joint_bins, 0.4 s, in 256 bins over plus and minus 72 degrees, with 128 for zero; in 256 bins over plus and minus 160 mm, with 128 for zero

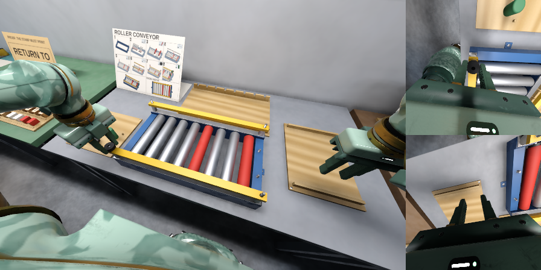R joints 142 55 -126 130 132 -90 92, 399 -243 157, 1 -1 -100, 0 100 -1, 33. L joints 75 97 -63 142 126 -107 -20, 313 371 118, 1 0 -100, 98 -18 0, 27. Torso joints 248. Base. Head 17 52. Camera 177 23 467, 59 18 -78, 30 -95 0

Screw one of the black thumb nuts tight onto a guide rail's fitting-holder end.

128 128 128 128 128 128 128 77 128 128 128 128 128 127 41 1 128 128 128 128 128 128
